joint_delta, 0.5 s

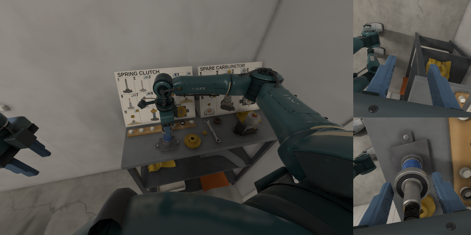R joints 86 36 -90 104 -93 89 -11, 443 -126 116, 0 1 -100, 98 -19 0, 56. L joints 128 58 -125 117 -73 81 -49, 395 260 196, -1 0 -100, 98 -19 -1, 46. Torso joints 421. Base. Camera 106 -32 505, 68 -28 -68, -39 -92 0

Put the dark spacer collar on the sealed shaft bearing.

R492580486474494477395485 B500500500
